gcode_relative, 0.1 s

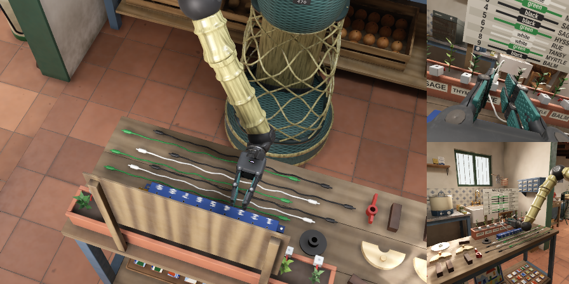R 921 -100 949, 99 -15 -4, -15 -99 -1, 24. Base. Camera 1556 -59 2308, -51 -10 -85, -18 98 0

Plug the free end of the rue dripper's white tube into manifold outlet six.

G91 G1 X-22.7 Y1.7 Z3.2
